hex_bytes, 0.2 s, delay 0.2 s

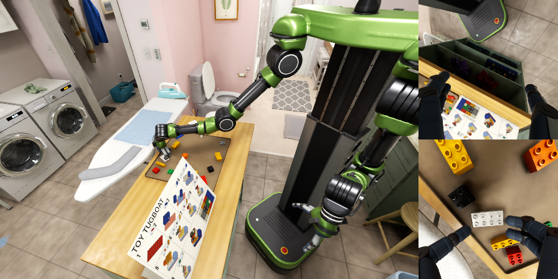R -341 840 856, -1 100 1, 70 1 -72, 54, tips 0 -36 133, 12 35 134, -12 35 134. L 299 716 325, -24 92 31, -6 31 -95, 126, tips 0 75 145, 12 -74 147, -12 -74 147. Base. Camera 880, -4 65 76, 100 6 0

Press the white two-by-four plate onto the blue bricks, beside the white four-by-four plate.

803805802800800800933800800800800800800800800800800800800800800800000800800800800800800800800800800800800
